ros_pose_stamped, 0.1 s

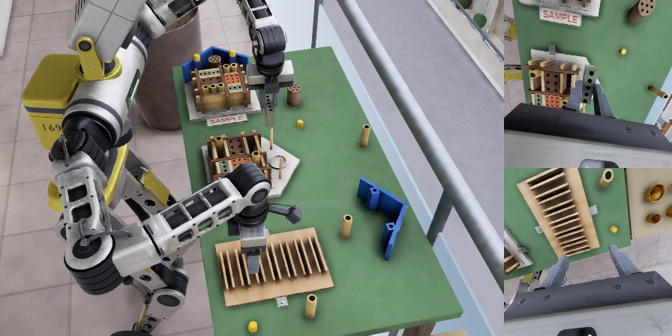R 413 -330 171, 0 0 -100, 20 -98 0, 76. L 417 124 178, -2 11 -99, 98 20 0, 21. Base. Camera 487 -951 1112, -7 67 -74, 100 9 -2
right_pose: {position: {x: 0.4131, y: -0.3300, z: 0.1714}, orientation: {x: 0.995, y: 0.101, z: -0.001, w: 0.000}}
right_gripper: {position: 0.0760}
left_pose: {position: {x: 0.4172, y: 0.1244, z: 0.1778}, orientation: {x: -0.631, y: -0.774, z: -0.039, w: 0.043}}
left_gripper: {position: 0.0211}
base: {forward: 0.0000, left: 0.0000, turn_left: 0.000}

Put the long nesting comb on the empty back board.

right_pose: {position: {x: 0.4131, y: -0.3300, z: 0.1715}, orientation: {x: 0.995, y: 0.101, z: -0.001, w: 0.000}}
left_pose: {position: {x: 0.3872, y: 0.0855, z: 0.1737}, orientation: {x: -0.607, y: -0.793, z: -0.036, w: 0.046}}
left_gripper: {position: 0.0000}
